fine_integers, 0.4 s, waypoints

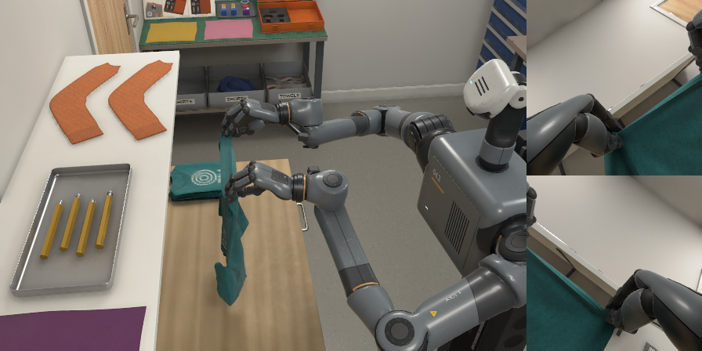R 575 -365 480, 82 -3 -57, 57 -2 82, 0, tips 16 38 124, 24 51 125, 6 52 125, -13 47 121. L 605 -135 479, 78 -24 -57, -55 16 -82, 1, tips 16 -37 124, 24 -54 126, 6 -54 126, -13 -48 121. Base. Camera 732 770 1273, -16 -75 -64, -97 22 -2
57474,-36496,47974,16667,16091,8385,0,1570,3806,12357,2378,5065,12500,560,5212,12543,-1259,4724,12075,60480,-13523,47855,-14301,19091,-9989,53,1645,-3704,12429,2408,-5414,12596,560,-5400,12581,-1264,-4784,12084,0,0,0

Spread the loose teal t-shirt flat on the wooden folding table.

56356,-36307,49674,16652,16115,8366,0,2272,7639,10262,2178,2563,11197,560,3903,11832,-1306,4766,12045,59439,-13395,49669,-14288,19155,-9934,0,2239,-7812,10213,2190,-2805,11342,560,-3992,11839,-1300,-4780,12087,-16,1,-4
